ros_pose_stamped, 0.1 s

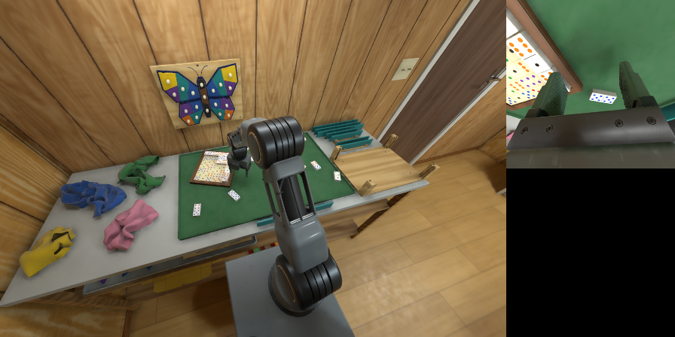R 546 55 76, 1 1 -100, -58 -81 -1, 71. Base. Camera 16 145 689, 64 -19 -75, -28 -96 0
pose: {position: {x: 0.5461, y: 0.0549, z: 0.0756}, orientation: {x: -0.952, y: 0.306, z: -0.002, w: 0.003}}
gripper: {position: 0.0707}
base: {forward: 0.0000, left: 0.0000, turn_left: 0.000}

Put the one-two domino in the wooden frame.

pose: {position: {x: 0.5309, y: -0.0041, z: 0.0756}, orientation: {x: -0.920, y: 0.392, z: -0.003, w: -0.001}}
